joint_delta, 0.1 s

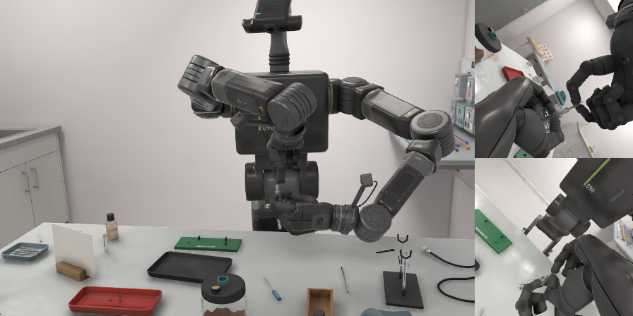R joints 107 -1 -119 50 149 -112 -139, 440 -29 210, -9 1 -100, -99 -9 9, 0, tips 18 37 106, 19 54 108, 6 44 74, -9 40 66, -21 39 59. L joints 78 28 -114 75 -147 -57 -38, 436 -39 176, -65 -73 21, -75 67 2, 0, tips 18 -36 106, 19 -55 108, 7 -45 62, -11 -43 55, -23 -42 51. Torso joints 370. Base. Camera 1377 -72 502, -97 -5 -24, -4 100 -4

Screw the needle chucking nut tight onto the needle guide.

R475550570526488541640500t500498499i500500499m500500500r500500499l500500499 L501500500500500500500500t502481489i505520483m500500499r500500500l501500499
